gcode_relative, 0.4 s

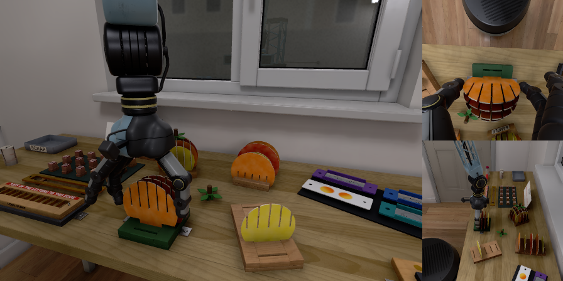R 491 -216 75, -4 1 -100, 40 91 -1, 117, tips 0 -73 176, 30 110 167, 0 68 178, -30 111 167. Camera 87 -297 344, 93 -10 -34, -11 -99 0

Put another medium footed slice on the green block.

G91 G1 X-0.5 Y1.0 Z-2.0 A0.0 B0.0 C0.0 S102.0
